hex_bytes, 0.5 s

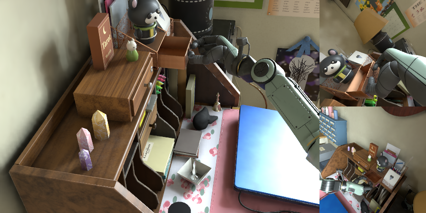R 67 552 940, -95 19 24, 24 0 97, 15, tips 22 32 130, 23 78 131, 8 53 78, -14 50 69. Camera 586, -2 63 78, 100 4 0

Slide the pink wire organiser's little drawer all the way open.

7F68017F9800800800D5E7FC7C88157FF837811800800800800800800
